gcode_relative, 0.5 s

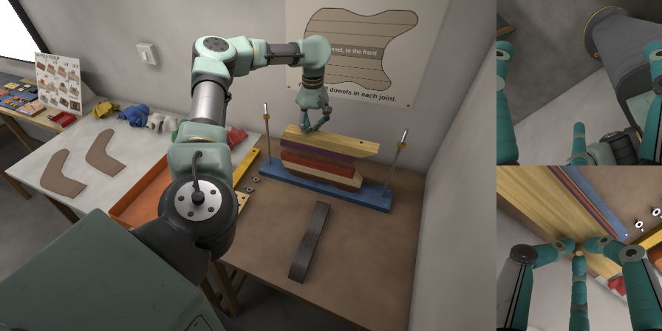R 148 -755 239, 0 0 -100, 91 41 0, 14, tips 0 -15 146, 13 8 146, -13 7 146. L 340 176 532, 0 0 -100, 0 -100 0, 142, tips 0 82 147, 71 -41 147, -71 -41 147. Base. Camera -165 -105 787, 49 -52 -70, -80 -59 -11

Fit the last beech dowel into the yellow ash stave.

T1 G91 G1 X21.3 Y63.3 Z6.3 A0.0 B0.0 C0.0 S19.1
T1 M100 (thumb) 0.0 -2.2 0.0
T1 M100 (index) 1.0 0.8 -0.1
T1 M100 (middle) -1.9 1.4 0.9
T2 G91 G1 X0.0 Y0.5 Z-0.1
